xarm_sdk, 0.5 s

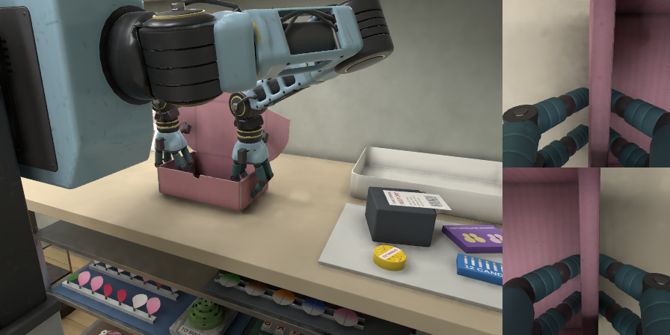R 443 -153 889, 11 0 -99, -1 -100 0, 2, tips 19 -7 130, 19 11 131, -19 12 130, -19 -7 130. L 446 92 886, 10 1 -99, -2 -100 -1, 3, tips 19 16 128, 19 -3 128, -19 -3 128, -19 16 128. Base. Camera -280 -494 1223, 85 41 -33, 43 -90 1
right.set_servo_cartesian([443.4, -153.1, 889.3, 179.9, -6.0, -0.8])
right.set_gripper_position(19)
right.move_thumb(18.6, -7.2, 129.7)
right.move_index(18.6, 11.5, 130.7)
right.move_middle(-18.6, 11.6, 130.2)
right.move_ring(-18.6, -7.2, 129.9)
left.set_servo_cartesian([446.1, 91.7, 886.0, -179.5, -5.8, -1.0])
left.set_gripper_position(21)
left.move_thumb(18.9, 16.3, 128.0)
left.move_index(18.6, -2.7, 128.2)
left.move_middle(-18.6, -2.5, 128.2)
left.move_ring(-18.6, 16.4, 128.3)
base.move(0.0, 0.0, 0.0)

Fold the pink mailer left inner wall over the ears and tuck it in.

right.set_servo_cartesian([436.6, -115.4, 880.1, 180.4, -6.1, 0.2])
right.set_gripper_position(0)
right.move_thumb(18.6, 16.7, 114.6)
right.move_index(18.6, -26.5, 102.8)
right.move_middle(-18.6, -24.2, 105.1)
right.move_ring(-18.6, 23.9, 107.9)
left.set_servo_cartesian([435.8, 126.7, 876.6, -180.1, -5.6, 0.1])
left.set_gripper_position(0)
left.move_thumb(18.8, -1.0, 120.8)
left.move_index(18.6, 27.0, 105.3)
left.move_middle(-18.6, 27.2, 105.3)
left.move_ring(-18.6, -10.8, 114.2)
base.move(-0.1, 0.0, 0.0)
